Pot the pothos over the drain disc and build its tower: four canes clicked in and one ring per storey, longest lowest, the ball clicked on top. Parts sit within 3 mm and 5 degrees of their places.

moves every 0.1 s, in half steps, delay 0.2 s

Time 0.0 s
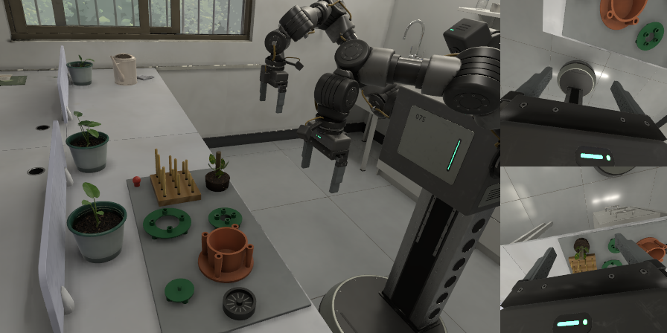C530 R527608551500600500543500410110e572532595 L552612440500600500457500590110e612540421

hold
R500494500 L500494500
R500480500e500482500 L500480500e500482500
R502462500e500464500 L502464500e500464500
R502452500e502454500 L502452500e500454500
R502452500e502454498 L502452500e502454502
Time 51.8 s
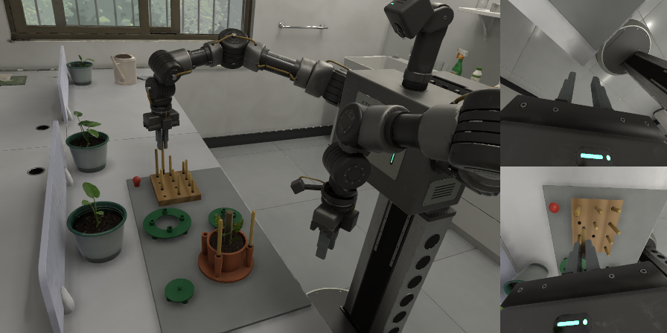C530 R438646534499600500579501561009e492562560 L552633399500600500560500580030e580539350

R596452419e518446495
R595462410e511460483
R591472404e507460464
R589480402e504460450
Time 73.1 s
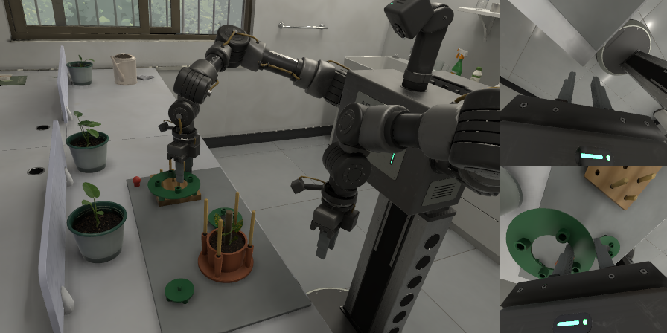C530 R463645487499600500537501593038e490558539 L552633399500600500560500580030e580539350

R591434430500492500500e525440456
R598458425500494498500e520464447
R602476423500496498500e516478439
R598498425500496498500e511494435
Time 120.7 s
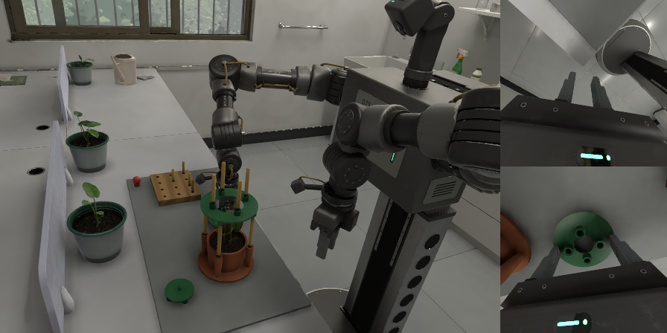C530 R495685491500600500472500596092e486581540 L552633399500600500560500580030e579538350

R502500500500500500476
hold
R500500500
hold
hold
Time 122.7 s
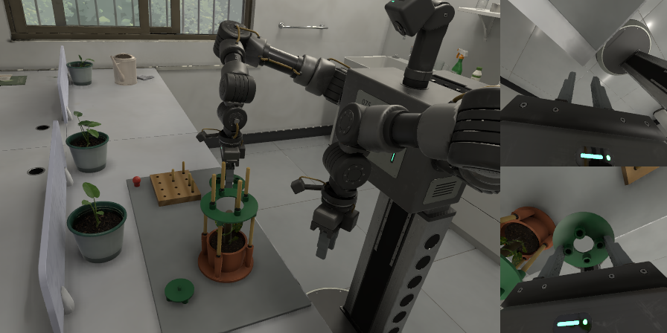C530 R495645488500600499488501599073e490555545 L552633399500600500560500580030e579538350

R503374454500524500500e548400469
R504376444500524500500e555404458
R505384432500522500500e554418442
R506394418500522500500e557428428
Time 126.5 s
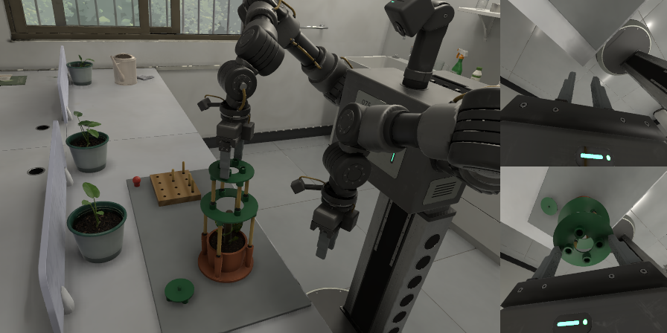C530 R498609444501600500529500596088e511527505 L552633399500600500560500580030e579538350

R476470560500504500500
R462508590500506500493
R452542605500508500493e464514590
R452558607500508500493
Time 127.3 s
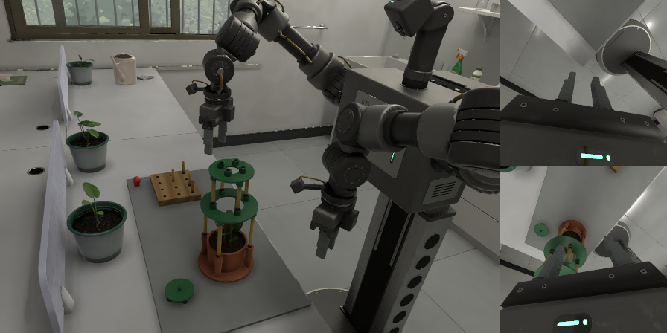C530 R485613474500600500536500593068e505526530 L552633399500600500560500580030e579538350

R459580593500510500500e479546571
R459582591500512502493e479556571
R462582590500510502500e477572571
R464586590500510500493e481574567
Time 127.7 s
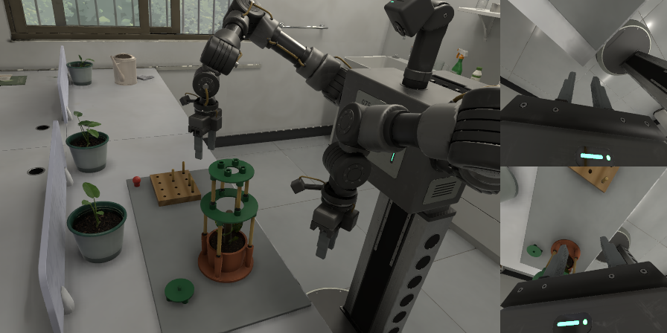C530 R476629494500600499543500590054e498536546 L552633399500600500560500580030e579538350

R464590588500510500500e486578561
R464590582500508502493e490578555
R469590572500506502500e493572544
R474584558500506502493e495568536
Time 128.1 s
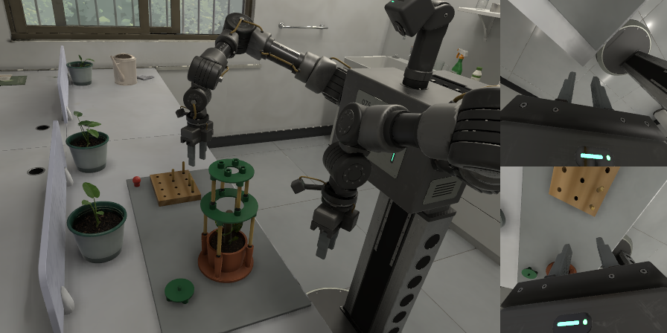C530 R468648512501600500550500587040e495551560 L552633399500600500560500580030e579538350

R485568535e495558520
R495550516500502500493e495544510
R498530502e496524500
R500516500e498508498
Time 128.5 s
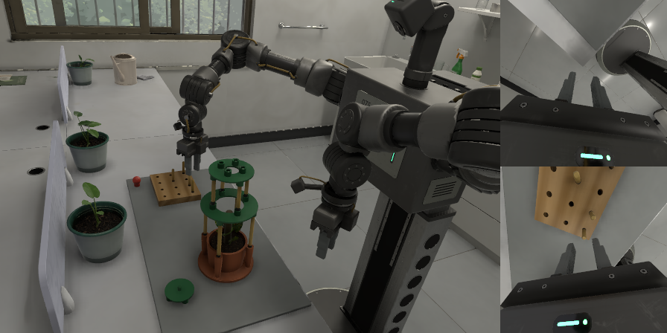C530 R464664522500600500553500585026e493566568 L552633399500600500560500580030e579538350

R502506500e498504496
Re500500500
R500500500
hold
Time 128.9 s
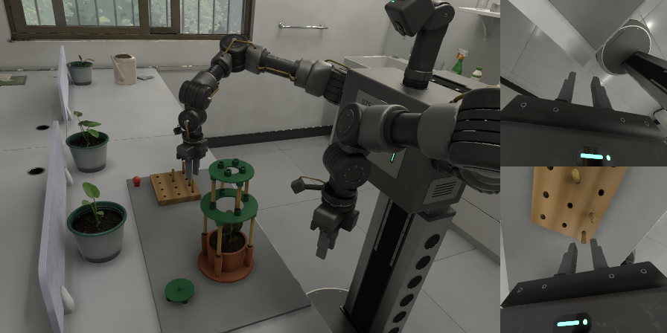C530 R464667523500600500553500585026e493569568 L552633399500600500560500580030e579538350

hold
R502518498
R502536500
R502546500502500500500
R500544500
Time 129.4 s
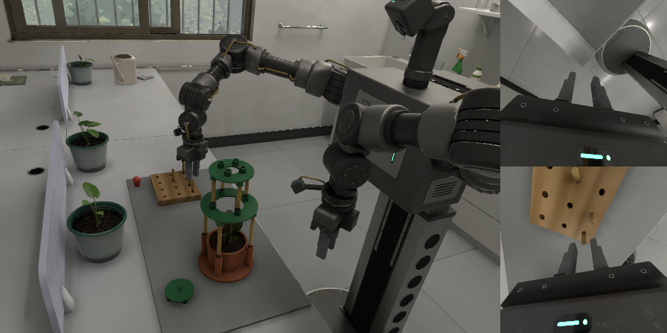C530 R464670522500600500553500585026e493570568 L552633399500600500560500580030e579538350

R500528500
hold
hold
R502498500500500500474
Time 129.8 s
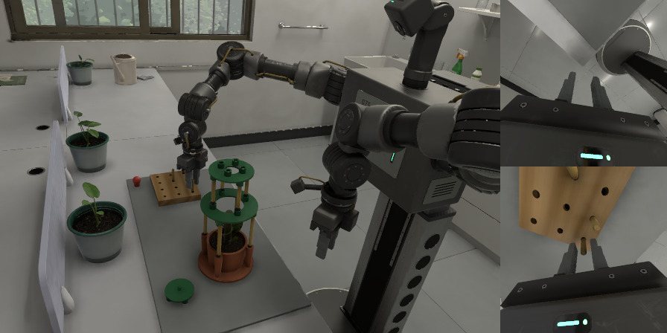C530 R464677523500600500553500585026e491575566 L552633399500600500560500580030e579538350

R500500500
hold
hold
hold
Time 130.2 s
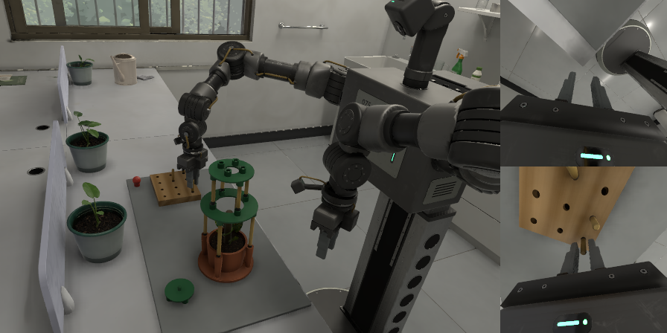C530 R464677523500600500553500585012e491575566 L552633399500600500560500580030e579538350

hold
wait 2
R500482500
R500460498
R505428492
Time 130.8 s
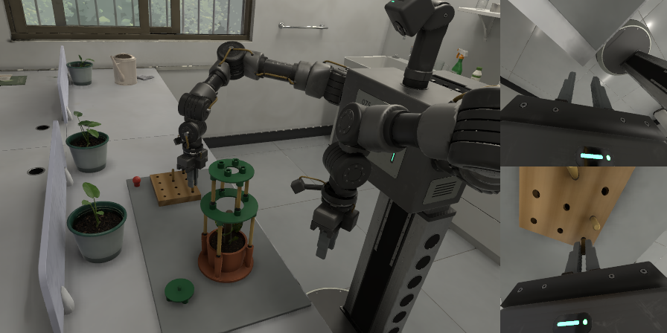C530 R464677523500600501553499585008e491575566 L552633399500600500560500580030e579538350

R509402485e510440505
R516388467500500500500e510430495
R525388452e509430483
R532392440
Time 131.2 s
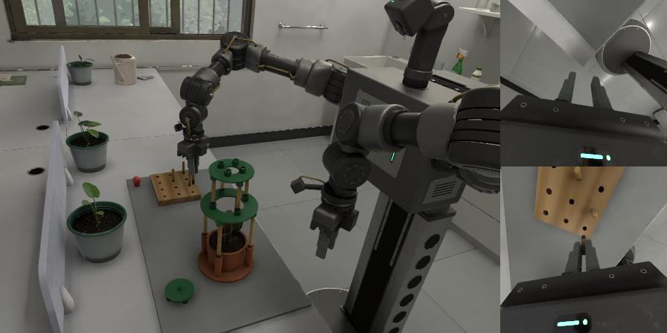C530 R465660520500600500553500585008e493567568 L552633399500600500560500580030e579538350

R535398432
R537402424e510424445
R538408422e514420439
R542410419e523414433
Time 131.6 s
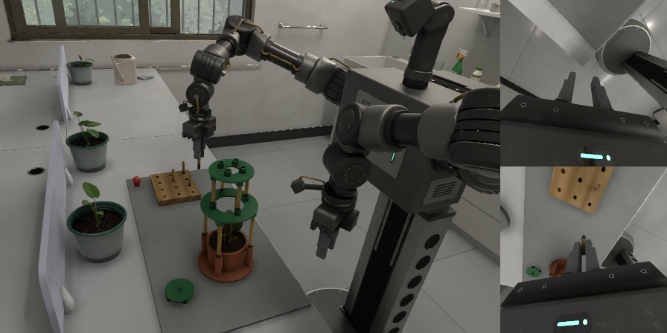C530 R471638507499600500553500585008e495553562 L552633399500600500560500580030e579538350

R544414415e527422430
R544418413e527434430
R544420411e531438428
R544422411e540434423
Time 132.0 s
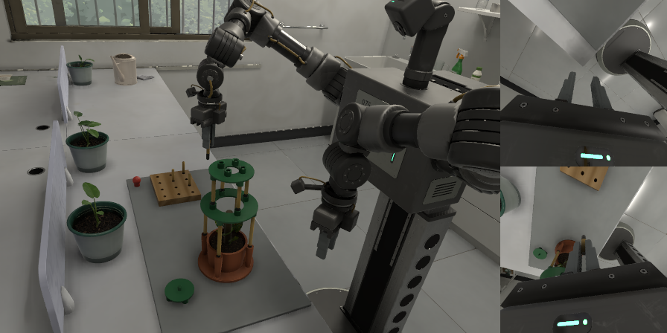C530 R480620490500600500553500585008e499536549 L552633399500600500560500580030e579538350

R545426409e542442421
R547428405
R549432403
R549436401e558456414
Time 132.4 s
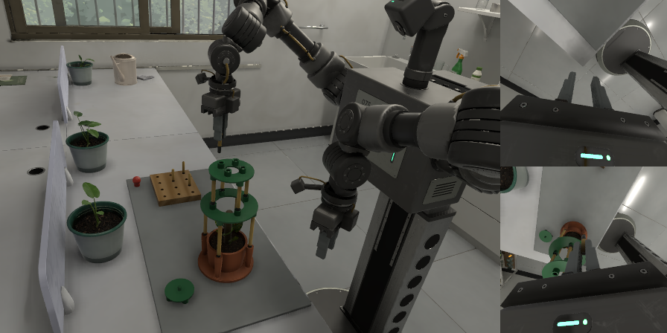C530 R489604471500600500553500585008e507523533 L552633399500600500560500580030e579538350

R549444401e564460410
R547460407e554476418
R542480421
R524504450
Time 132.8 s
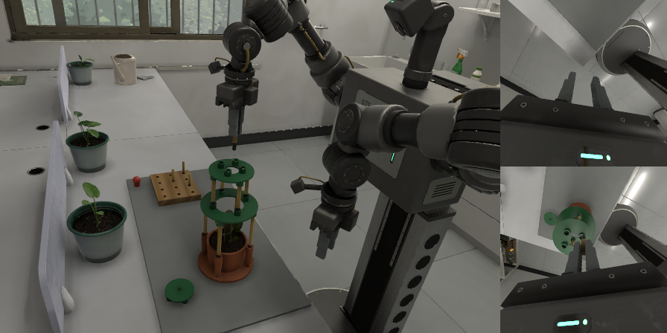C530 R500591451500600500553500585008e518514514 L552633399500600500560500580030e579538350

R508524478
R500526496
R500518502
hold
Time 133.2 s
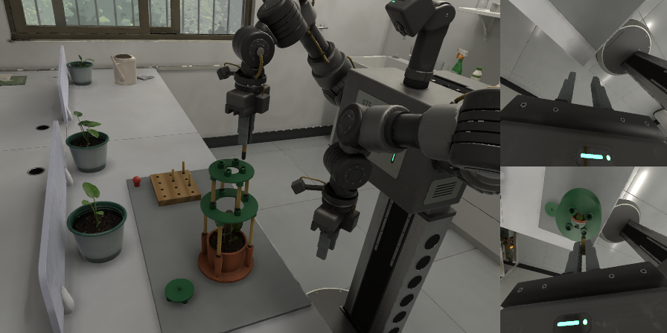C530 R504593441500600500553500585008e522515504 L552633399500600500560500580030e579538350

R502502500
hold
hold
hold
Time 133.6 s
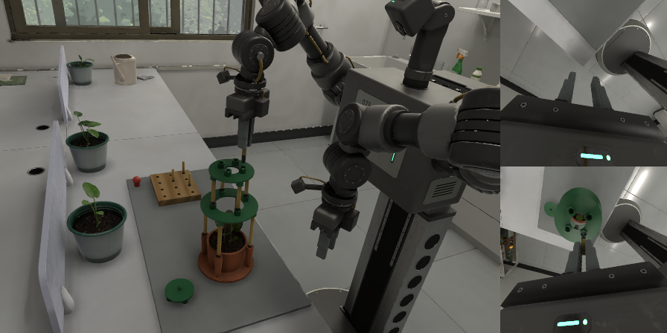C530 R505594442500600500553500585008e521516504 L552633399500600500560500580030e579538350

hold
R500510500
R500522500
R500532500
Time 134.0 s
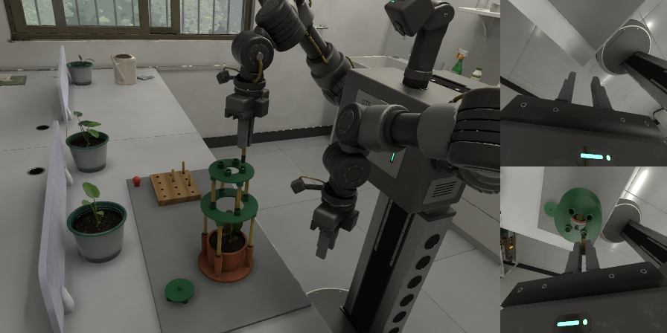C530 R504594442500600500553500585008e521516504 L552633399500600500560500580030e579538350

R500534502
R500532502
R500526500
R500520500
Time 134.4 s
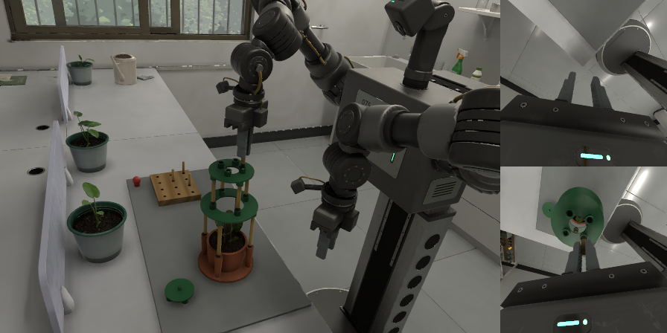C530 R504601442500600500553500585009e517519504 L552633399500600500560500580030e579538350

hold
R498508500
R498498502
R500494502500500500500
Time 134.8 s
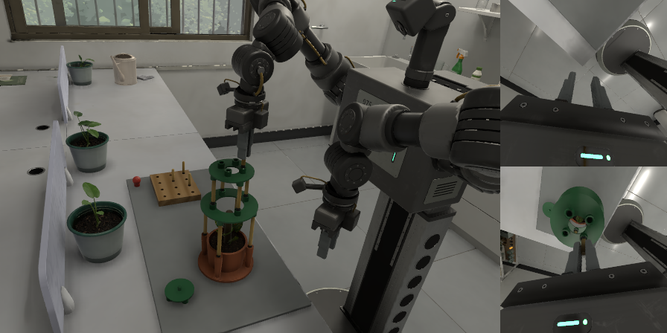C530 R505601442499600500553501585009e517520504 L552633399500600500560500580030e579538350

hold
hold
R500498500
hold
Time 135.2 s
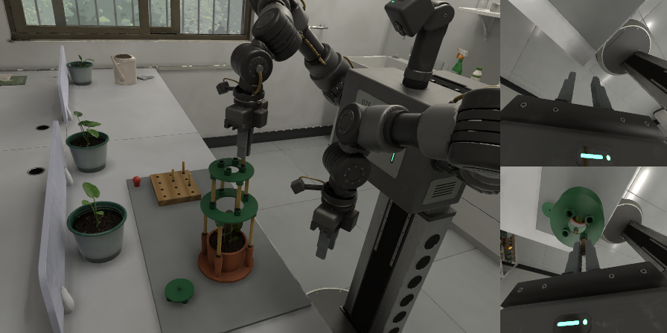C530 R505600442500600500553500585008e517520504 L552633399500600500560500580030e579538350

hold
hold
hold
R500504500
R500508500500500500513
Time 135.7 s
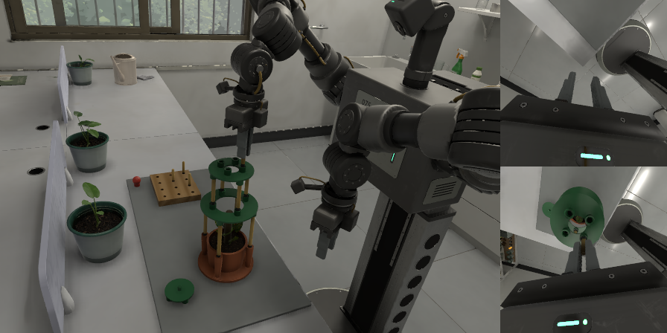C530 R504600442500600500553500585008e517520504 L552633399500600500560500580030e579538350

hold
R500504500
hold
hold
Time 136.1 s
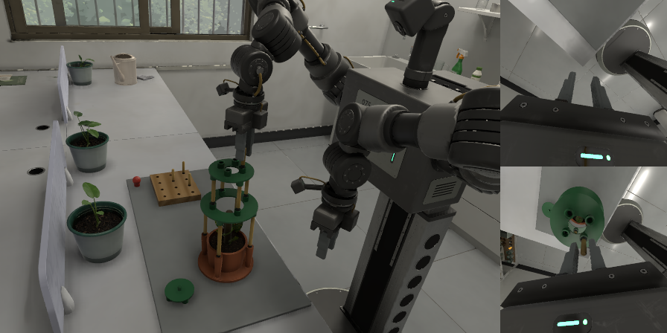C530 R504601442500600500553500585021e517520504 L552633399500600500560500580030e579538350

hold
R500480500
R500462502
R498452506
R493458518500500500504
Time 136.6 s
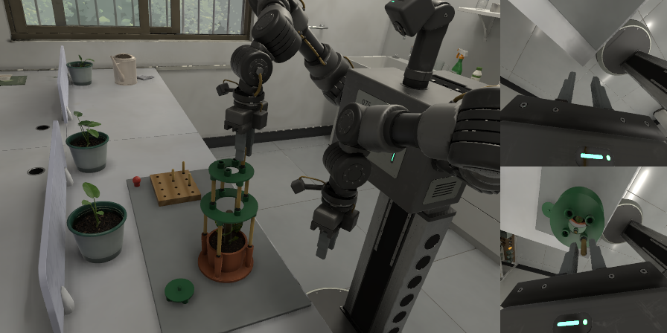C530 R504600442500600500553500585021e517520504 L552633399500600500560500580030e579538350

R479490545
R463528574e469504566
R451554595
R448562605
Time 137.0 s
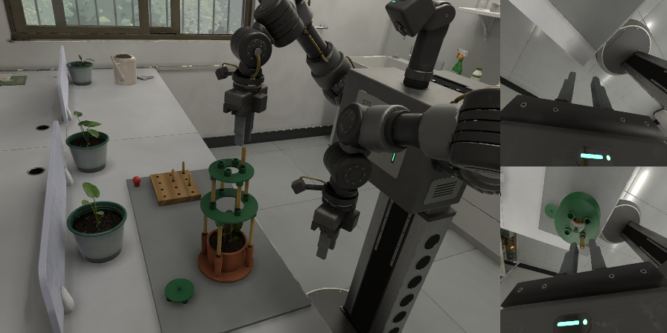C530 R503593446500600500553501585021e519516508 L552633399500600500560500580030e579538350

R450566605
R451568603
R453570601e466538582
R451572601e472538578
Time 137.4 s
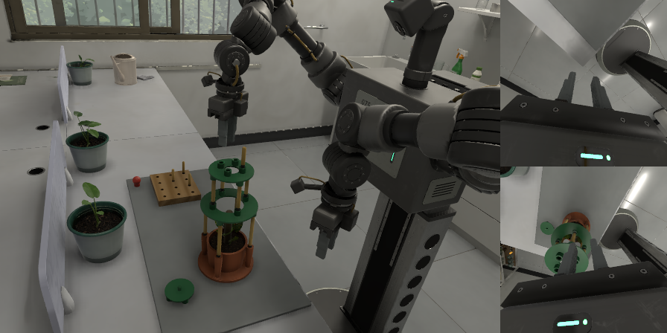C530 R492606467500600499553501585025e509521527 L552633399500600500560500580030e579538350

R451574601e470550580
R451574599e468564582
R453574599
R453576599e481568577
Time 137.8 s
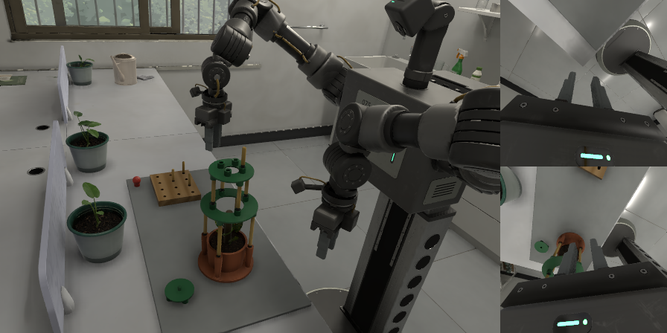C530 R482621488500600499553500585025e502530544 L552633399500600500560500580030e579538350

R453578597e483574575
R453578595e489568565
R453580593e494570562
R455584591e496572556
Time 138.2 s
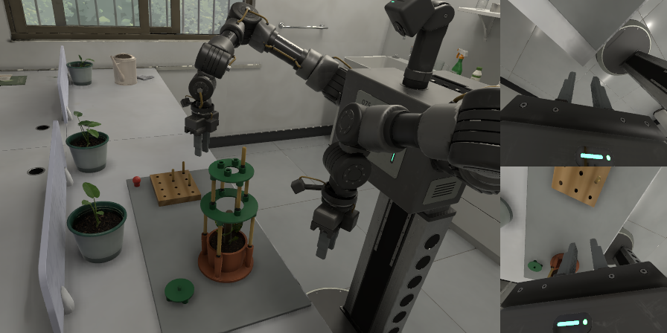C530 R472637508500600499553500585025e497545560 L552633399500600500560500580030e579538350

R460586583e498574550
R467584570e499570538
R479570545
R489552519
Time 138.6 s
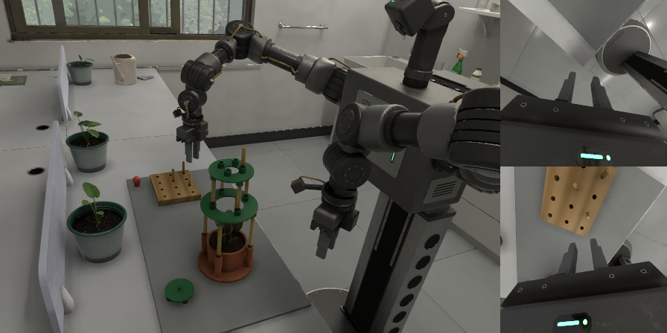C530 R462654527500600500553500585025e496560572 L552633399500600500560500580030e579538350

R498530504
R500518498
Re500512504
hold
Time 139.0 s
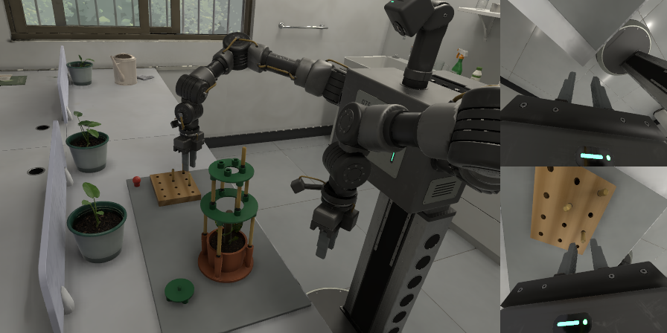C530 R459666533500600500553500585025e495569574 L552633399500600500560500580030e579538350

hold
R500500500
hold
R502510500
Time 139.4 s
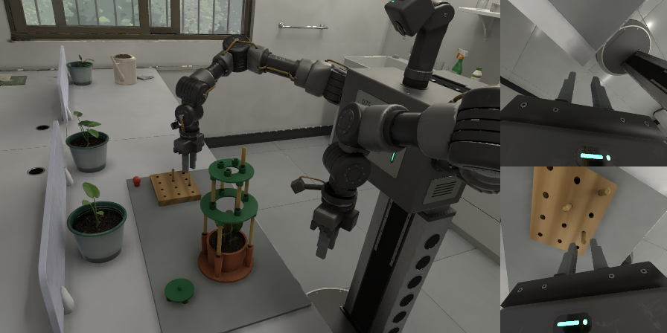C530 R459667533500600500553500585025e495570575 L552633399500600500560500580030e579538350

R502528500
R500540500
R500546500
R500536500
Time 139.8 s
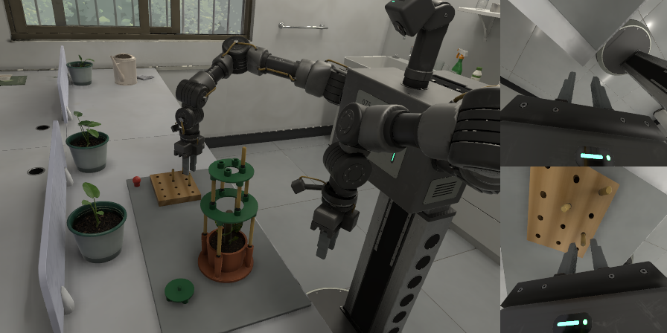C530 R459671533500600500553500585025e495572574 L552633399500600500560500580030e579538350

R502518500
hold
hold
R500498500500500500474
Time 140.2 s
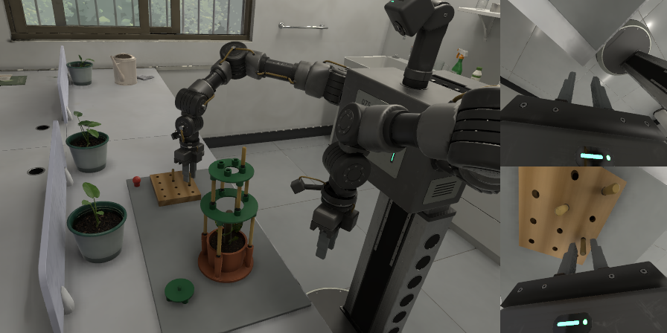C530 R459677533500600500553500585025e494576573 L552633399500600500560500580030e579538350

hold
hold
hold
hold
hold
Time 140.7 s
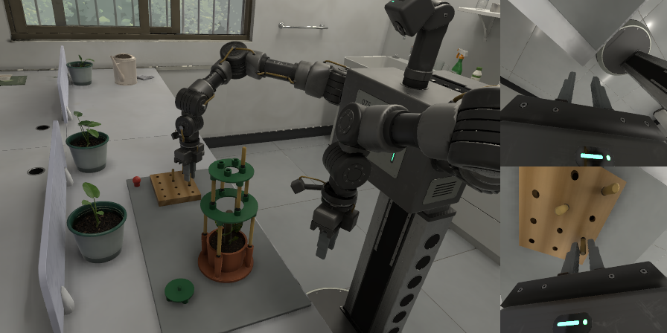C530 R459677533500600500553500585010e494576573 L552633399500600500560500580030e579538350

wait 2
R500480500
R500458498
R505422488500498500500
R510396477500494500500e508438499
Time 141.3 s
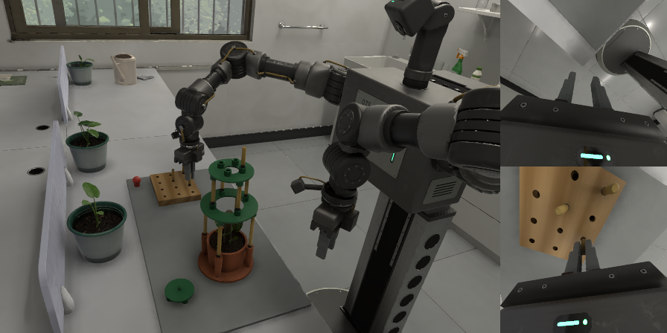C530 R459676533500600500553500585008e494575573 L552633399500600500560500580030e579538350

R517384457500490500500
R524386440502488498500
R527390424502486498500
R530398416500486498500e502420442
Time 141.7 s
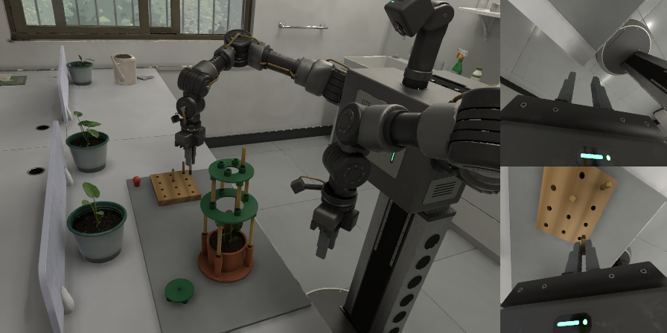C530 R461657529499600499550501587008e496564574 L552633399500600500560500580030e579538350

R532406412500484500500e507416436
R537408406500482500500e511416429
R539414405500482498500e515422425
R537416400500482498500e518432421
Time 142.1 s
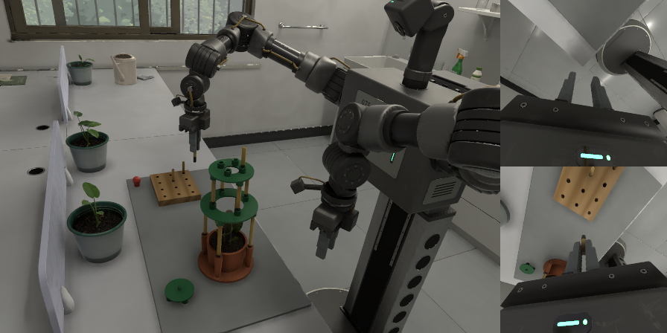C530 R467635512499600500540500592008e496548563 L552633399500600500560500580030e579538350

R537420400500482500500e522436419
R537422398500482500500e530432414
R539426397498482500500e534438410
R540428393498482500500
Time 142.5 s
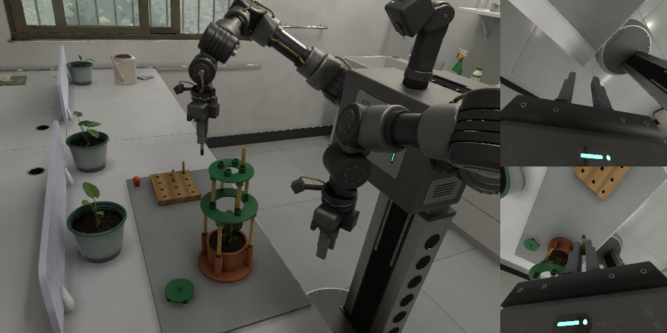C530 R475617491500600500528500596008e500533546 L552633399500600500560500580030e579538350

R540432393500484500500
R540434391500484500500
R542440387500486500500e560460394
R542444387500488500500e568464393
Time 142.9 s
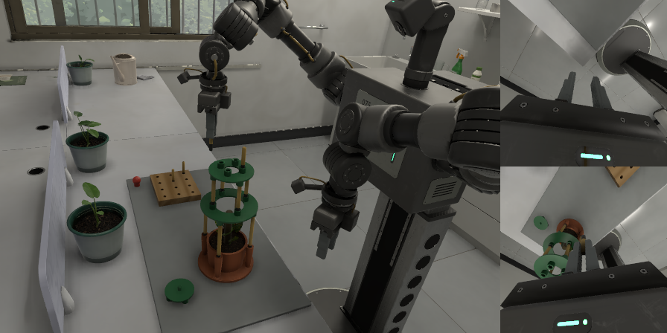C530 R484602469500600500516500599008e508522527 L552633399500600500560500580030e579538350

R542458395500488500500e559484400
R537476404498490500500e546500411
R523502435
R508522470498498500500
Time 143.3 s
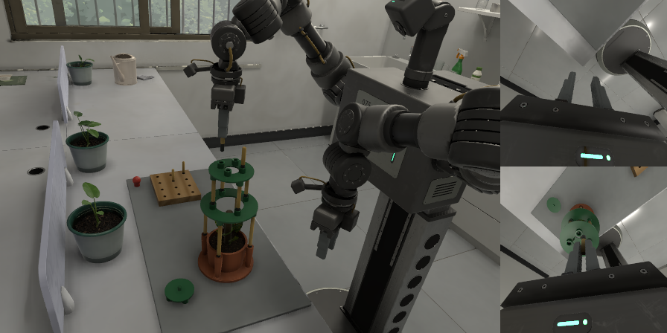C530 R492590446500600501506499600008e520516505 L552633399500600500560500580030e579538350

R500526494
R500518502
R500508502
R502504500
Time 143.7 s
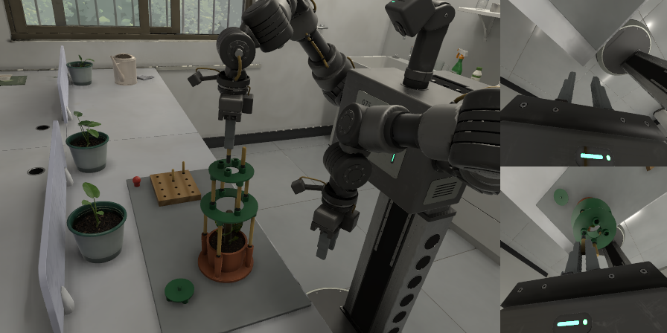C530 R496593437500600500503500600008e522519497 L552633399500600500560500580030e579538350

hold
R500500500
hold
hold
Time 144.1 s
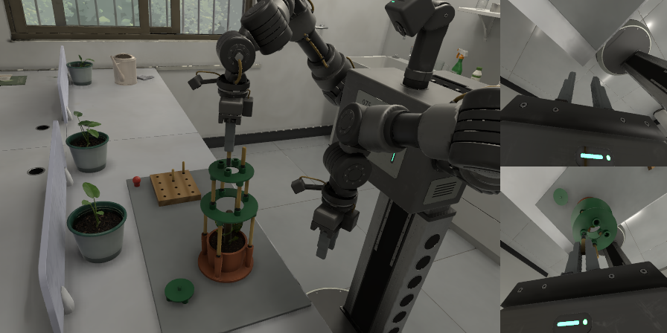C530 R496594437500600500503501600008e521519497 L552633399500600500560500580030e579538350

R500500500
R500506500
R500516500
R500526500
